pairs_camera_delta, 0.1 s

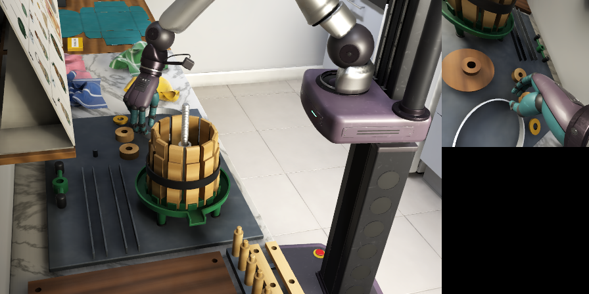R -193 -62 1419, 3 73 68, -49 60 -63, 18, tips 15 40 124, 21 72 125, 4 72 125, -10 41 58, -21 38 54. Base. Camera 791, 7 -84 -54

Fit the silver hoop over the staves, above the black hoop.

position x=-1 y=-1 z=+9 rotation rx=+0.1 ry=-1.6 rz=-1.1 grip=-1 thumb thumb_x=-1 thumb_y=+0 thumb_z=+0 index index_x=+0 index_y=+0 index_z=+0 middle middle_x=+1 middle_y=+0 middle_z=+0 ring ring_x=+0 ring_y=-1 ring_z=+0 little little_x=+0 little_y=+0 little_z=+0 | base forward=+0 left=+0 turn_left=+0.0
